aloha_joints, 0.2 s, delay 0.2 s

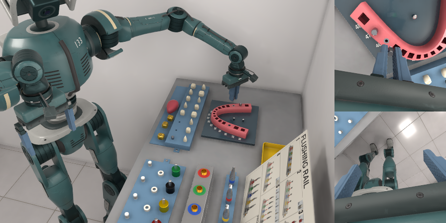R joints 127 54 -100 117 -62 98 -117, 358 -213 370, 0 0 -100, 0 -100 0, 110. L joints 82 76 -102 69 95 -71 157, 425 581 92, 0 0 -100, -27 -96 0, 11. Torso joints 496. Base. Camera 997 -460 923, -54 58 -62, 74 67 -3
[1.439, 1.320, -1.781, 1.203, 1.663, -1.243, 2.740, 0.10, 2.209, 0.948, -1.739, 2.050, -1.080, 1.714, -2.034, 1.00, 0.496, 0.000, 0.000, 0.000]

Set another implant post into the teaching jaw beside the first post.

[1.390, 1.292, -1.772, 1.141, 1.682, -1.203, 2.807, 0.00, 2.209, 0.948, -1.738, 2.050, -1.079, 1.715, -2.035, 1.00, 0.496, 0.000, 0.000, 0.000]
